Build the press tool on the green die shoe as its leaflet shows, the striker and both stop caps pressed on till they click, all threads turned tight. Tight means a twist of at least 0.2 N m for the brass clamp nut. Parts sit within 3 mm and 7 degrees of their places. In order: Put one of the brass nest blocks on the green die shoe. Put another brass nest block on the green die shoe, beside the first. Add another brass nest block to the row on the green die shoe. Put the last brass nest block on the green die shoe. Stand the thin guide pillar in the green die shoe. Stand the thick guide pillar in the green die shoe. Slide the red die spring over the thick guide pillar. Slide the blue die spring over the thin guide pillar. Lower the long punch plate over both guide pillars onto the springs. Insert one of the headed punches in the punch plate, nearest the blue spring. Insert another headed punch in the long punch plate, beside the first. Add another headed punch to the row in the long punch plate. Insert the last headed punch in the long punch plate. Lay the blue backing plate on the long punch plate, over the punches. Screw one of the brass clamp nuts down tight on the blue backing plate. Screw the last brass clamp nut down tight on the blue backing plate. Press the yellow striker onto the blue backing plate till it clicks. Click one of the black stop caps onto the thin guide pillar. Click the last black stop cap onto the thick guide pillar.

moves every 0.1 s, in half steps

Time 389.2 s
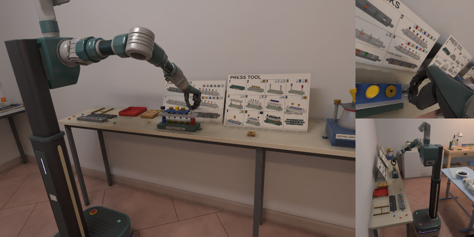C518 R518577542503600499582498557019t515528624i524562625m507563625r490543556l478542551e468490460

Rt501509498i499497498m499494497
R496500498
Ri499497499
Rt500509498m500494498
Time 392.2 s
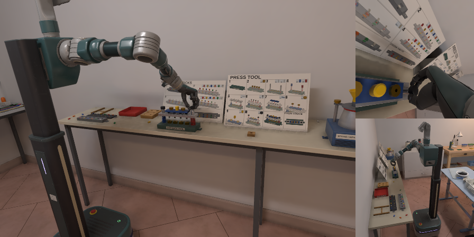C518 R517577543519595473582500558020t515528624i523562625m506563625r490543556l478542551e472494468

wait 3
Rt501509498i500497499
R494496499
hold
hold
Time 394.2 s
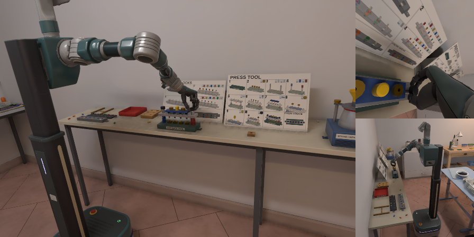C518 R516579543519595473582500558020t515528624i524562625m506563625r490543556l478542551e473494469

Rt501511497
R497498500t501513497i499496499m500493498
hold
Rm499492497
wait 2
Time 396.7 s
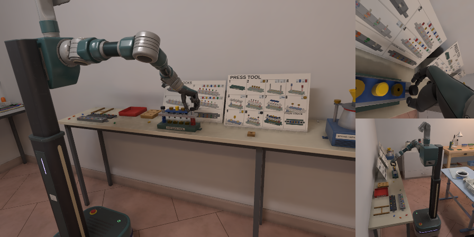C518 R516579543517595476581500558039t515520625i524574625m506573625r490541565l478539560e472494467

R499488493524498517500
R499490493528498519500
R502494493526498518500
R501496494521498514500
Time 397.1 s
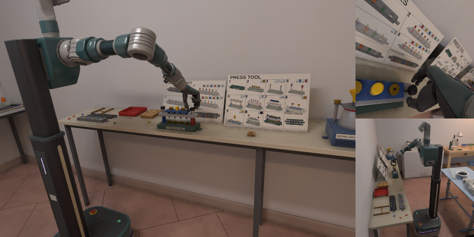C518 R516578543506599492580500559039t515520625i524574625m506573625r490541566l478539560e469491461

R499496496513498510500
R498498497506498505500
hold
hold
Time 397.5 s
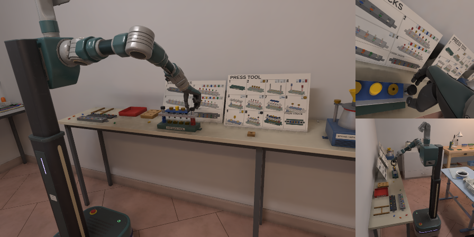C518 R517577542500600500580500560039t515520625i524574625m506573625r490541566l478539560e468490460

hold
Rt500504500i500497500m500496500
R497498500t500506500i500496500m500495500
R498498501i500496500m500495500
Rt500505500i500496500m500495500
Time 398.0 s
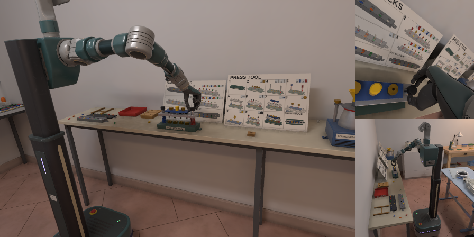C518 R517577542500600500580500560029t515525625i524570625m506568625r490541566l478539560e468490460

Rt500505500i500496500m500495500
Ri500496500m500495500
Rt500500499i500496500m500497500
Ri500496500m500500499
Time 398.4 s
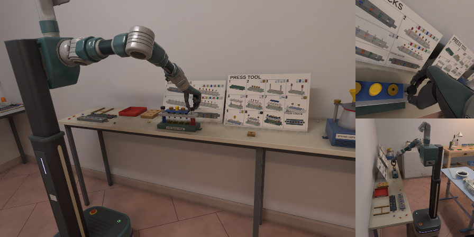C518 R517577542500600500580500560024t515526624i524565625m506565626r490541566l478539560e468490460

Ri500498500
Rt500508499m500496499r500500499l501500499
Rt501513498i499497499m500493499r500500497l501500497
Rt501510499i499498499m500495499
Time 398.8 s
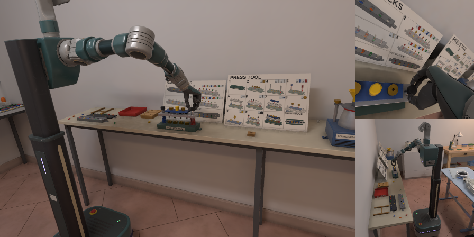C518 R517577542500600500580500560022t515528624i524565625m507564626r490541564l479539558e468490460

Rt501510498i499496499m499494498r500500497l501500497
Rr500500497l501500497
Rt501510497
Ri499495498r500500497l500500498
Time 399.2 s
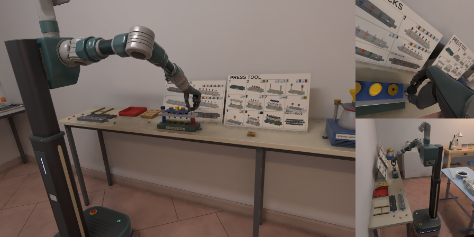C518 R517577542500600500580500560021t515528624i524565625m506564626r490540561l479539555e468490460

Rt500511497m500494497r500501497l500500498
Rl500501498
Rt500510498i500496499r500501497l500501498
Rm500495498
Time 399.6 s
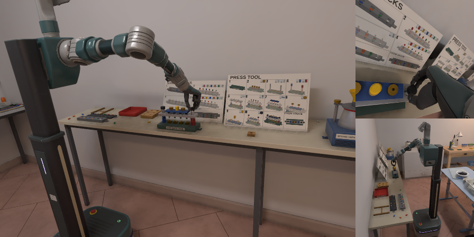C518 R517577542500600500580500560021t515528624i524565625m506563625r490541557l479540552e468490460

Rr500501498l500501499
hold
Rt501517495i499493498m500491497l500501500
R497500500t502524492i498489497m500488495l500501500
Rr500501500
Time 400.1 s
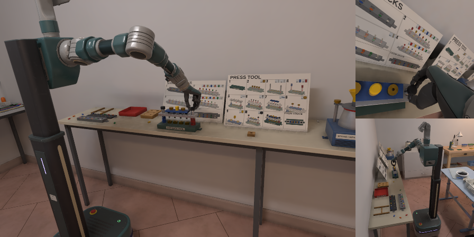C518 R517578542500600500580500560020t515529624i524564625m506563625r490542556l478541551e468490460

Rt502524492m500487495
R496502498t501523492
R496508498r499500499l500500499
R496512498
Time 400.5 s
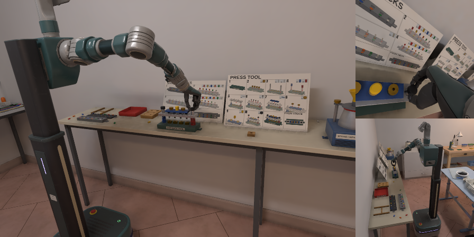C518 R517578542500600500580500560019t515529624i523563625m507563625r490543556l478542551e468490460

R496514498t501525491
R496516498t502528489i498488496m499485493
R496520498t502531488i498486496m499484493
Rt503532487i498486495m499483492
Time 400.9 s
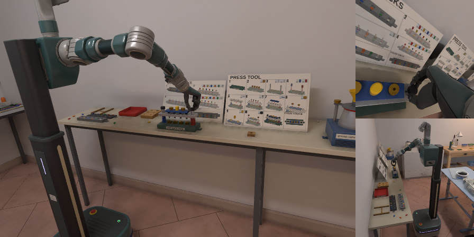C518 R517579543501600501580499560018t515529624i523563625m507563624r489543556l478542551e468490461

hold
Rt503533486m498484493
hold
hold
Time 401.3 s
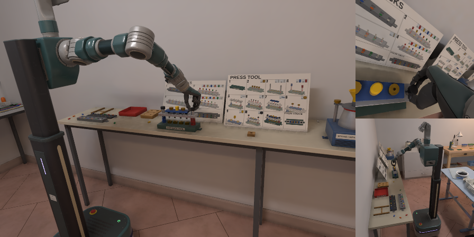C518 R517579543501600501580499560018t515530624i523562624m505563624r489543556l478542551e468490461

R496508498
R497502500
R497496500
R496492501
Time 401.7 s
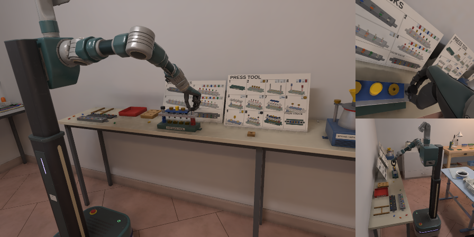C518 R517578542500600500580500560018t515530624i523563625m505563624r489543556l478542551e468490460

R496492501
Rt502525491i498489497m501487496r500501500
Rt502523492i499490497m501489496
hold
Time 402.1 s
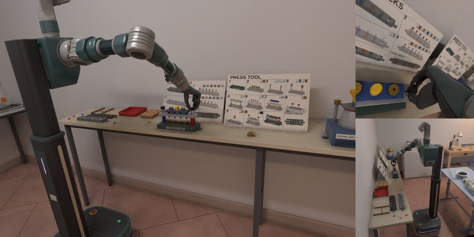C518 R517578543500600500580500560019t515530624i524564625m506563625r490543556l478542551e468490460

Rt501523492m500488495
hold
hold
R496494501
hold
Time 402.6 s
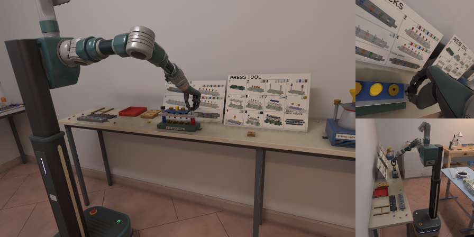C518 R517578543500600500580500560019t515529624i524563625m506563625r490543556l478542551e468490460

hold
hold
R494494499
hold
R497492500
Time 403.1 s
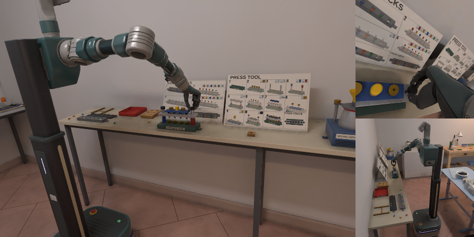C518 R516577543500600500580500560019t515529624i524563625m506563625r490543556l478542551e468490460

R497494500
hold
hold
R494496499t502528489i497487495m500485493
R492496499t503531488i497486495m500484493
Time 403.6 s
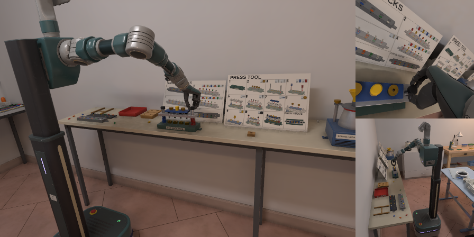C518 R516577543500600500580500560019t515529624i524563625m506563625r490543556l478542551e468489460

R492498499t503532486i497485494m499483492
R494502499
R494502499
R494502499
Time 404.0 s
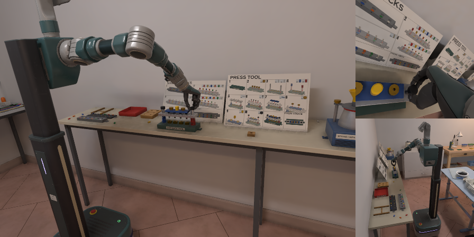C518 R516577543500600500580500560018t515530624i523563625m505563625r490543556l478542551e468489460

hold
hold
hold
R494500499t501517495i499492498m501491497
Rt500499500i500499500m500499500
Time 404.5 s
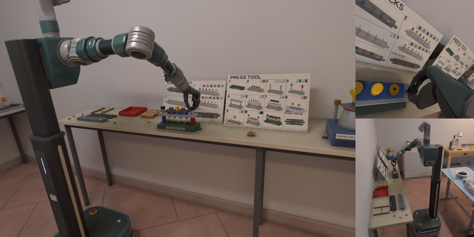C518 R516578543500600500580500560019t515530624i522564625m505563625r490543556l478542551e468489460

Ri500501500m500501500
Rt500499500i500501500m499501500
Rt500499500i500502500m500502500
R497498500t500498500i500502500m500502500
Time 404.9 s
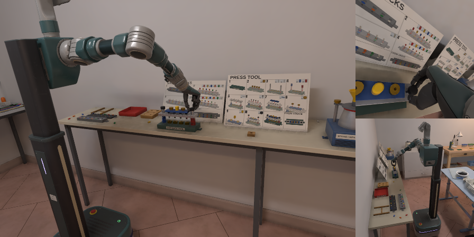C518 R516578543500600500580500560025t515527624i523567625m504567626r490543556l478542551e468490460

R497496500t500491500i500509500m501508500r500498503l501499503
R499492498t500487500i500514500m502515499r500499503
R499476498t500484500i501518500m502517499r500498506l501498506
R496458498t500484500i501516500m501516500r500499503l500499503
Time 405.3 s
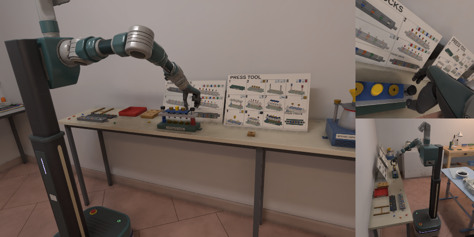C518 R516575543500600500580500561055t515513624i523583625m506583625r490541561l478540555e468489459

R486430495500496500500i501509500r500500502
R471412492500492500500r500500502l500500502e473486462
R445404487500484500500m500501500
R420410481500480500500r500500502
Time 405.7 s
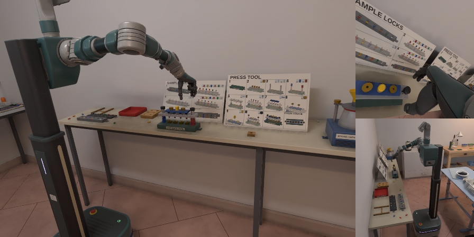C518 R509558541500600500575500566070t515504624i524589625m506589626r490541563l478539557e462486452

R407428479500478500500r500500502l501500502
R408446480500480500500r500500502
R419464484501484502500
R433476486500490503500r500499501e465492469
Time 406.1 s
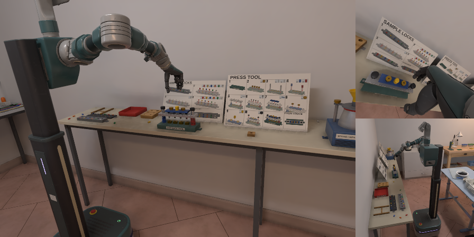C518 R492548537501600501566499575071t515504624i524589625m506589625r490541565l479539559e452480442

R453486491500494503500e477498480
R466492496r500499501e485494487
R482498499500498500500e493492498
Re496498495
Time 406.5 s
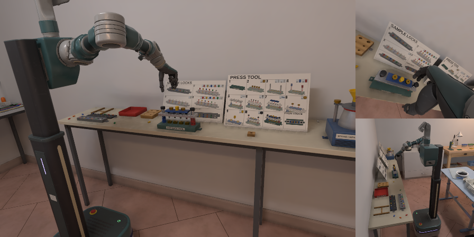C518 R486546536500600501564499576071t515504624i524589625m506589625r490540566l479539559e449479439

hold
hold
hold
hold
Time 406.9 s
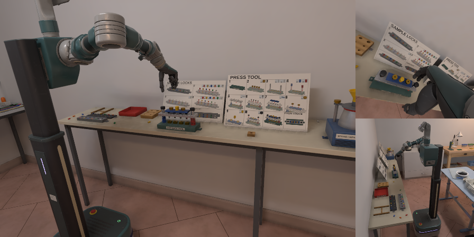C518 R486546536500600501564499577071t515504624i524589625m506589625r490540566l479539559e449480439

hold
R498500501
hold
hold
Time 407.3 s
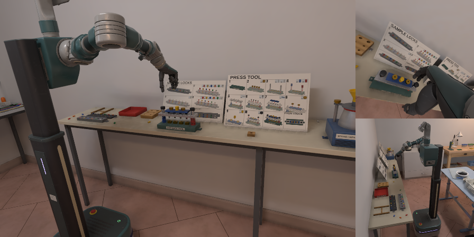C518 R486546536500600501564499577071t515504624i524589625m506589625r490540566l479539559e449480439

R498500501
done
